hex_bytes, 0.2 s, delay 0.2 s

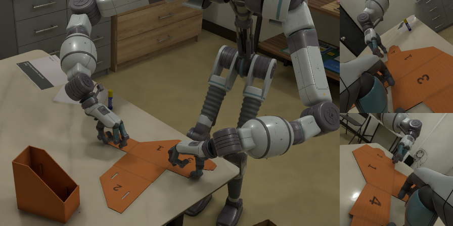R -139 1131 1568, 15 98 -14, 77 -20 -61, 39, tips 24 16 143, 23 96 142, 8 54 93. L 121 1138 1448, -17 98 9, 85 19 -48, 36, tips 23 -18 140, 23 -96 141, 8 -54 93. Base. Camera 1153, 3 53 85, 100 -6 0

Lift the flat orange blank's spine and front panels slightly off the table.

81387674B800800800CD67EF8197E5800800800800800800800800800800800800B50800800800800800800800800800800800800
